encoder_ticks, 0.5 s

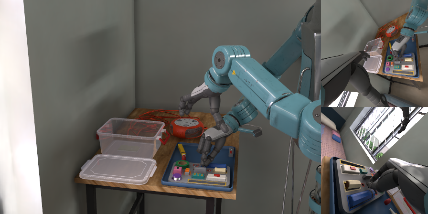R joints 41 25 -84 102 -15 -39 62, 412 52 42, 30 28 -91, 65 64 41, 0, tips 15 38 125, 16 54 126, 6 44 65. L joints 32 58 -25 131 66 -74 6, 405 216 224, 0 0 -100, -71 71 0, 96, tips 15 36 106, 21 -129 107, 4 -130 108. Torso joints 322. Base. Camera 320 1250 598, 18 -94 -30, -98 -19 1
2511,2335,1089,3212,1879,1607,2756,0,15,38,125,16,54,126,6,44,65,2409,2711,1760,3544,2796,1206,2121,96,15,36,106,21,-129,107,4,-130,108,322,0,0,2048

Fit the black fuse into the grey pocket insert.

2641,2278,1030,3187,2156,1481,2661,0,15,45,123,17,47,123,6,44,65,2409,2711,1760,3544,2796,1206,2121,96,15,37,107,21,-129,107,4,-131,108,322,0,0,2048
